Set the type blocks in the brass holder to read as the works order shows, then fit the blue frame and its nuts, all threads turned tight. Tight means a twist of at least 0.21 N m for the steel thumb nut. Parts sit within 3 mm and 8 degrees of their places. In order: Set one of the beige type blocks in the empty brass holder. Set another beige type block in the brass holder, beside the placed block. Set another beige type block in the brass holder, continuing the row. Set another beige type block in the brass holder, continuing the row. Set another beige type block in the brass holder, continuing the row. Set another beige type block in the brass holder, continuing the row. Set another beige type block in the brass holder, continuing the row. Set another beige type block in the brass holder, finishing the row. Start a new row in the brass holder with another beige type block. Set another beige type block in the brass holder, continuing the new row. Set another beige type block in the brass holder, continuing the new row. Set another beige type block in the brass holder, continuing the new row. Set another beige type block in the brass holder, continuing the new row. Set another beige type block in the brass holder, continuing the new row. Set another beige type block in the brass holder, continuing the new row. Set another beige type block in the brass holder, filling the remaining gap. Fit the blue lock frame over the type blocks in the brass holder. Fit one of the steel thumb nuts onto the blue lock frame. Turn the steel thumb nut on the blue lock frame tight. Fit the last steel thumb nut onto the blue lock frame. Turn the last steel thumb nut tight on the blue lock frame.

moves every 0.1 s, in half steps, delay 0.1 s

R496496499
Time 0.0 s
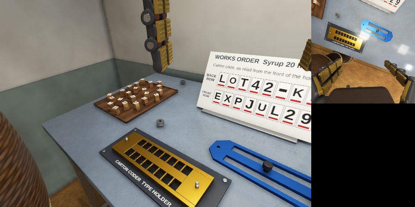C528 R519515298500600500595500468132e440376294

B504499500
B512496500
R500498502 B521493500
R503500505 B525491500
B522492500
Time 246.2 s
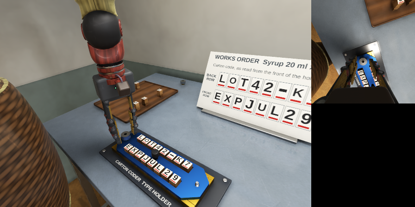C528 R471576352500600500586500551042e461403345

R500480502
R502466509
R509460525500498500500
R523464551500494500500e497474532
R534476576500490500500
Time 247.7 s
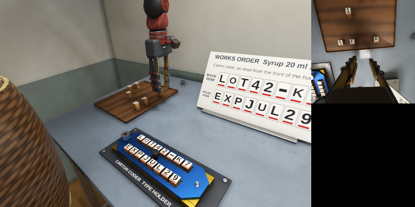C528 R501566414500600499570501571042e461410370

R555496617502486499500
R557496618502486499500
R557498616502486499500
R553504609502486499500
R544512592502490499500
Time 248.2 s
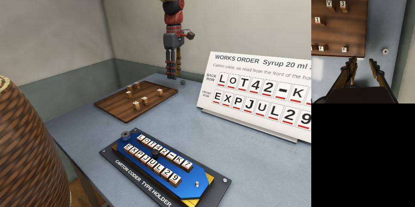C528 R518566446499600499560501580042e465432382

R538520577503492497500
R526526555503494497500
R515532534502496499500
R507530514502498499500
R502522500
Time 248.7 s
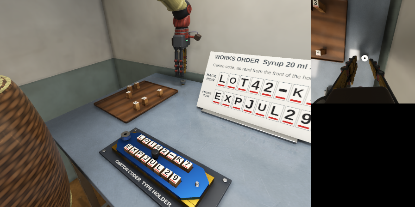C528 R527572465500600499554501584042e467461389

R499510498
R497502497
hold
R495498495
hold
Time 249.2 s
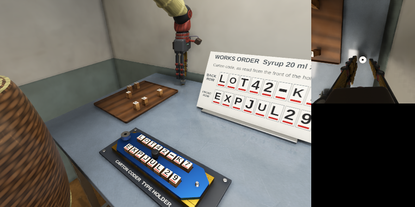C528 R528576467500600500553500585042e468466390

hold
hold
hold
R495494495
R495492495
R495492495
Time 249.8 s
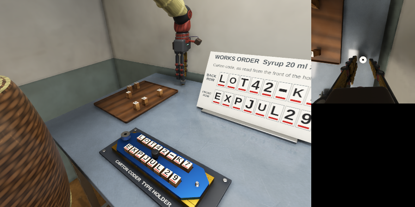C528 R528577466500600500554500584042e468465390

Re497534497
hold
hold
hold
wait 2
R495500495
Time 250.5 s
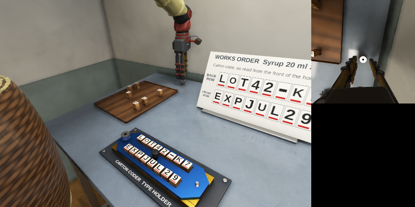C528 R528576466500600500554500584042e468465389

R497504495
R497514495
R497520497
R497522497
R495516497500500500465
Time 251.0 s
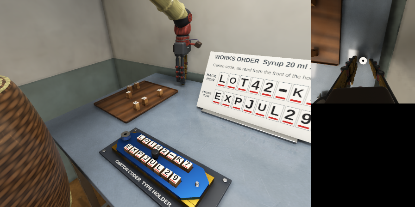C528 R528581466500600500554500584042e468468390

R495510495
R495502495502500499460
R495498495502500499460
R495494497500500500460
R497494497500500500461
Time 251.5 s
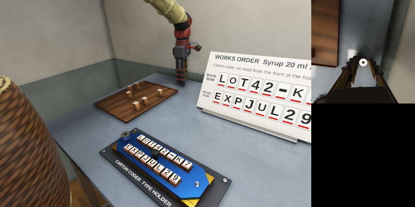C528 R528583466500600500554500584035e468470390

hold
hold
hold
hold
hold
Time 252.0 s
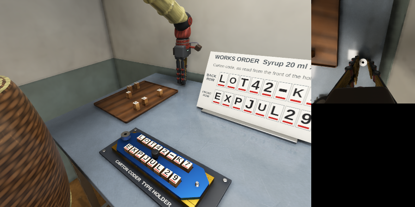C528 R528583466500600500554500584026e468471390

R495490495
R494482492
R493462486500498500500
R488444473
R479434448500496500500
R471438419500494500500
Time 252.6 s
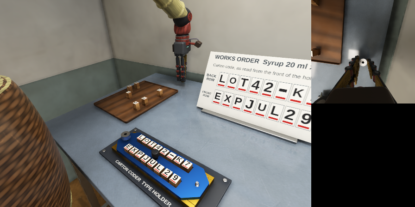C528 R527577464500600500553500585026e468460389

R467454394498492500500
R465470377498492501500
R466486371498490501500
R469494370498490501500
R471498368498490501500
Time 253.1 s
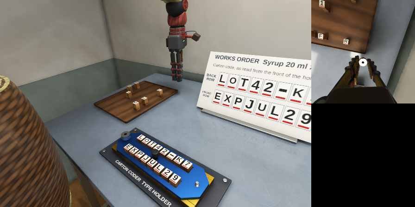C528 R519567436501600501546499589026e467426377

R474496367498490501500
R478496366498490501500
R480496366498490501500
R484498367498490500500
R488498368498490500500
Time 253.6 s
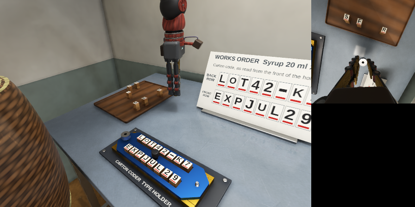C528 R513567400500600501538499593026e469410361

R490496366498490501500
R494496367498490501500
R498498366498492500500
R500498367498492500500
R504496367498490500500
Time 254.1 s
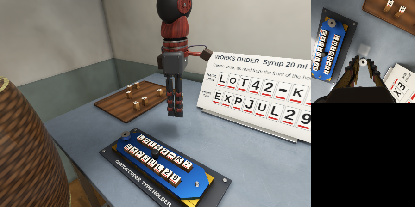C528 R511567367500600501530499595026e474402342

R506496366498490500500
R512496367498490500500
R514498370498490500500
R515498384498492500500
R512498402498494500500
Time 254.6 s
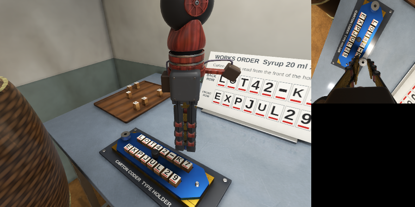C528 R513567327500600501520499598026e479399319

R510500432498494500500
R508502459
R505510481
R501516494
R500516500
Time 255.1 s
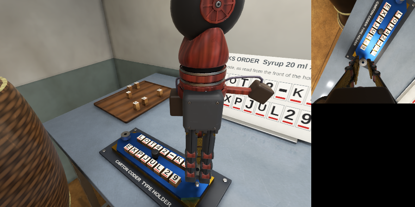C528 R515568311500600501517499599026e482401308

R498510500
hold
R499498498
hold
hold
